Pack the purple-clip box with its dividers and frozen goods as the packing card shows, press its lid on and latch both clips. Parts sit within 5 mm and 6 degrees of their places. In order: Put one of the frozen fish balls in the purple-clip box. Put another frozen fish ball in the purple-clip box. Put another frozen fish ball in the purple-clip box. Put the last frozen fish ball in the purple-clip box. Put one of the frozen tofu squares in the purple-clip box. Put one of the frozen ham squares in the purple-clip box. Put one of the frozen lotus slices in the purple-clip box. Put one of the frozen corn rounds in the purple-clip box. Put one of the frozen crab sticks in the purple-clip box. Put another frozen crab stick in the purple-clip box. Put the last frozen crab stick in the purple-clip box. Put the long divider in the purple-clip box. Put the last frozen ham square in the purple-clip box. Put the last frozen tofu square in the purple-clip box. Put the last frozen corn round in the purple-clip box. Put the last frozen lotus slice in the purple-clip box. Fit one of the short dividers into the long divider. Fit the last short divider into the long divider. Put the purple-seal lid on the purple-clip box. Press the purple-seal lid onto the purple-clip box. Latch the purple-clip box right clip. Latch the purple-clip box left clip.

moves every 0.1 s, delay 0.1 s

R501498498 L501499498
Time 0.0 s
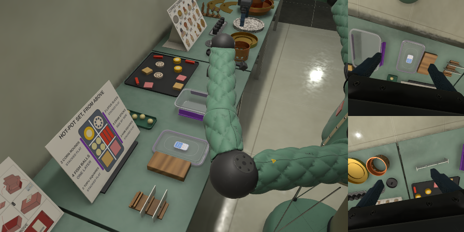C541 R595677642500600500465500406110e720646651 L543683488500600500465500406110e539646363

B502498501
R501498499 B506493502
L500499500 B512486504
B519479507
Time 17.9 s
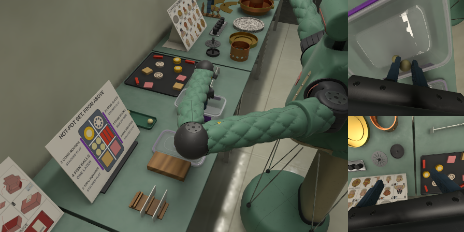C541 R554677686500600500474500403110e677645707 L535742538500600500555500416026e517671414

Re494498499 L501522499
L501515499
L502514498
hold
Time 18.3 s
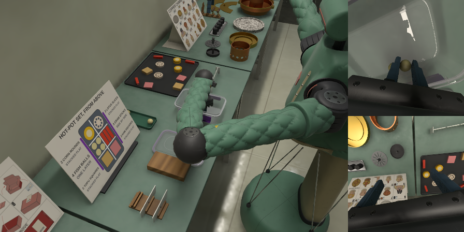C541 R554677686500600500474500403110e677646707 L535753538500600500555500416026e516677414

L501500499500500500505
hold
hold
hold
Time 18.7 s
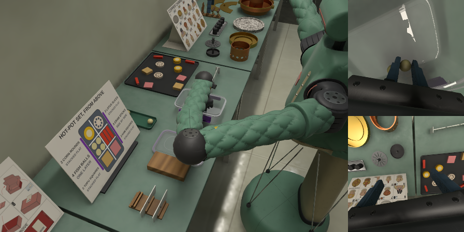C541 R554677686500600500474500403110e677646707 L535755538500600500555500416027e516678415

hold
hold
L501487499
L501474499e500486503
L501460499e501477502
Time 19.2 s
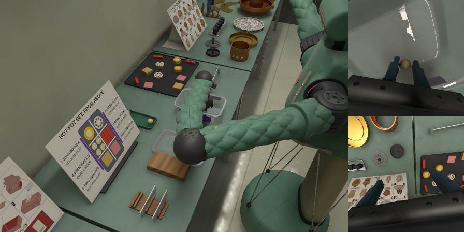C541 R554677686500600500474500403110e677646707 L535753538500600500555500416031e516677414

L498452499
L485453500500497500500
L471464500500494500509
L458482501500493500500
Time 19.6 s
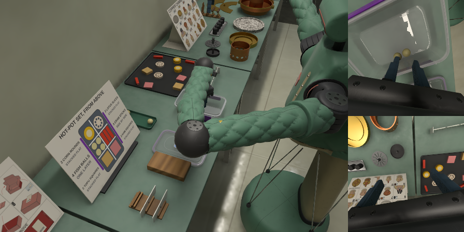C541 R554676686500600500474500403110e677646707 L532734538500600500556500417031e517667413

L450499501500492500500e498501504
L447506501500490500500
L448506502500490501500
L448507502500490501500
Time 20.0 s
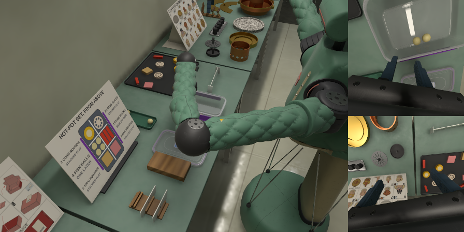C541 R554677686500600500474500403110e677645707 L511731539501600500566499425040e518666413

L448506501500490501500e494507515
L447506501500491501500e494504516
L446506502501491501500
L447507502501490501500
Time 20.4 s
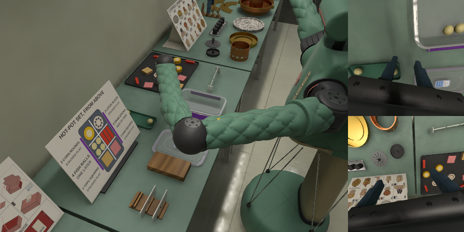C541 R554676686500600500474500403110e677645707 L487734540501600500577499436040e516668417

L447506502500490501500
L446507502500490501500
L448507502500490501500
L446506501500490501500e492506533
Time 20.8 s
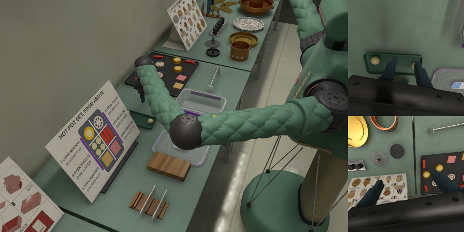C541 R554677686500600500474500403110e677646707 L464738542501600500585499448040e513671425

L450506502500491501500
L462511501500493501500
L479515500500496501500
L491510499
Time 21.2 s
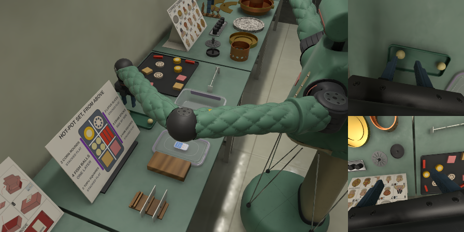C541 R554677686500600500474500403110e677646707 L443742543501600500592499460040e511673436

L498502499
hold
hold
L501507499
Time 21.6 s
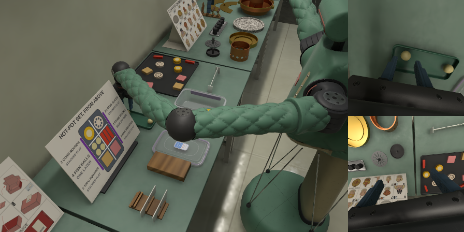C541 R554676686500600500474500403110e677646707 L440745543501600500592499461040e511675437

L500516499
L500517499
L501514499
L502512499
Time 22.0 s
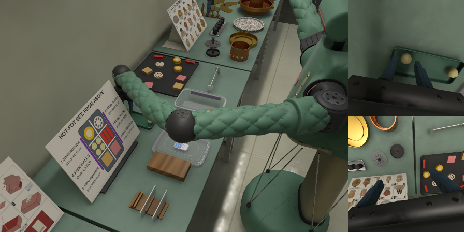C541 R554677686500600500474500403110e677646707 L440750543500600500592500461040e510677438

L502510499
L501505499
hold
hold
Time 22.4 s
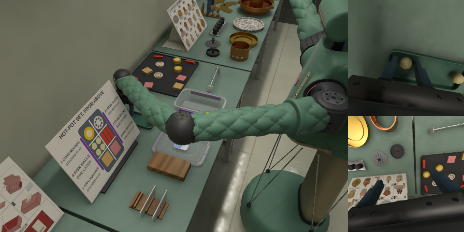C541 R554677686500600500474500403110e677646707 L440755543500600500592500461040e510680438

L501499499500500501483
hold
hold
hold
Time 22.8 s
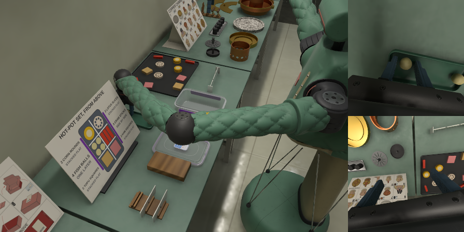C541 R554677686500600500474500403110e677646707 L440755543500600500592500461040e510680438

hold
hold
L500497499
L500489499
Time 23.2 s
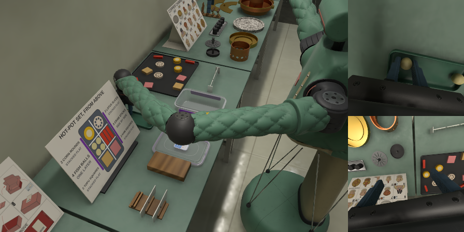C541 R554677686500600500474500403110e677646707 L440755543500600500592500461026e510680438

L502479499
L507467499
L513459499
L529466500
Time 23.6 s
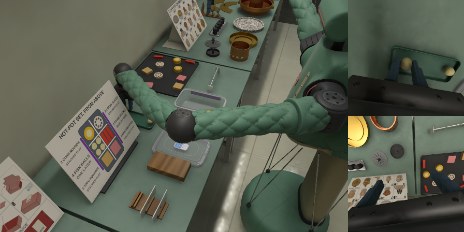C541 R554677686500600500474500403110e677646707 L442745543499600500592501461026e511676437

L544476502e503490488
L551488501e503492488
L553491501
L553494501500499499500
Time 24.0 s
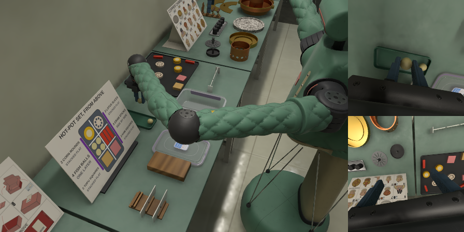C541 R554676686500600500474500403110e677646707 L461736544499600500592501461026e513669429

L555493502
L555493502
L555493501e501498497
L555493501e501496498
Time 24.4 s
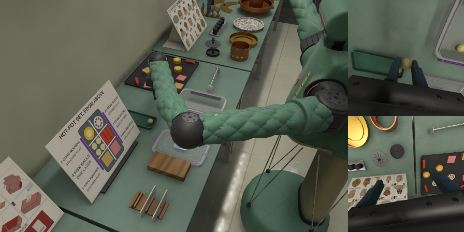C541 R554677686500600500474500403110e677646707 L484733545499600500592501462026e514667422

L555493502e501495499
L554494502500499499500
L555493502
L555493501
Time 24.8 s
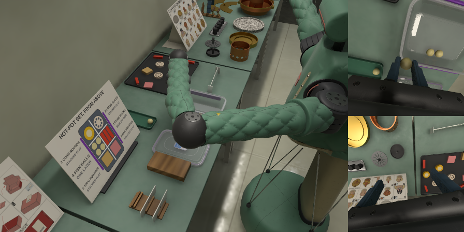C541 R554677686500600500474500403110e677646707 L508731546499600500593501462026e516664420

L551495501
L539502501e497500509
L524509501
L512508500
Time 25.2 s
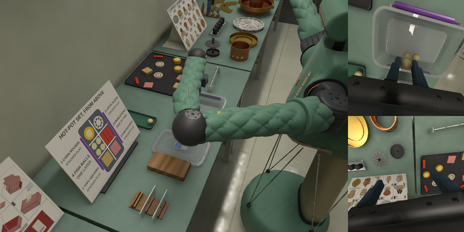C541 R554676686500600500474500403110e677646707 L527730546499600500593501462026e515663421

hold
hold
hold
L501509499
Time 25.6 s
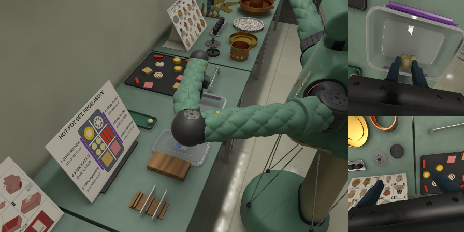C541 R554677686500600500474500403110e677645707 L528732546500600500593500462026e515664421

L501521499
L501530499
L500533499
L501531499
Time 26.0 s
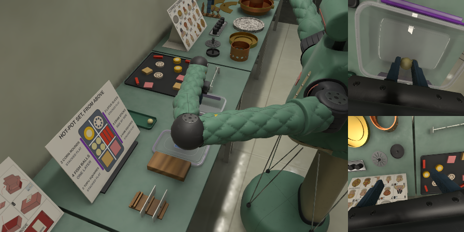C541 R554677686500600500474500403110e677646707 L528742546500600500593500462026e514668422

L501524499e498512506
Re494498500 L501519499e499510505
L501514499
L501507499
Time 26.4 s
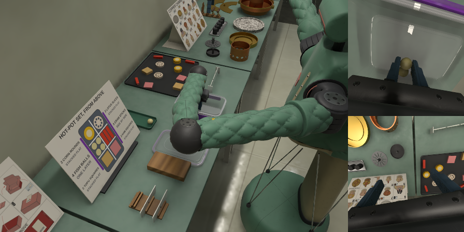C541 R554676686500600500474500403110e677646707 L528753546500600500593500462026e514675423

L501503499500500500505
hold
hold
hold
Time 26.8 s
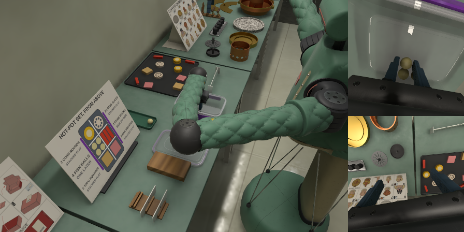C541 R554677686500600500474500403110e677646707 L528755547500600500593500462031e513676423

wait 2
L501487498
L501474499
L501460499
L500452498500501500500e502477499
